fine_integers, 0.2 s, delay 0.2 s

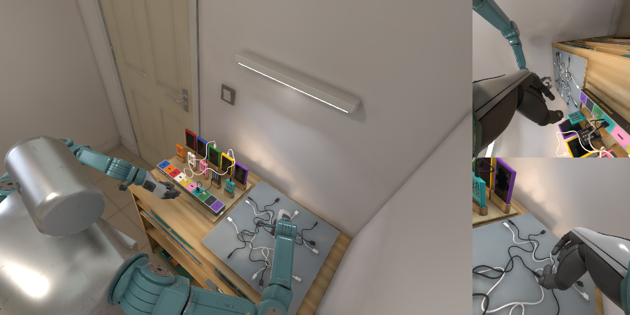R 553 -428 914, 7 16 -98, 100 -4 7, 15, tips 17 25 106, 17 68 107, 6 43 74. L 427 -14 1024, 74 -26 -61, 33 94 0, 16, tips 15 -25 124, 15 -68 125, 6 -44 74. Base. Camera -29 -446 1843, 65 26 -71, 46 -88 9
55328,-42778,91448,-22056,-21250,-2543,1547,1675,2519,10590,1713,6802,10747,640,4329,7406,42703,-1429,102413,3706,22076,-1853,1649,1526,-2474,12401,1501,-6850,12543,648,-4395,7436,0,0,0

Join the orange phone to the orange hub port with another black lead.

56346,-45655,87276,-22940,-18904,-2960,1564,1666,2498,10597,1714,6727,10734,589,4346,7418,42674,-2057,102355,4130,22016,-2011,1656,1458,-2498,12402,1488,-6789,12543,641,-4388,7438,-4,4,2
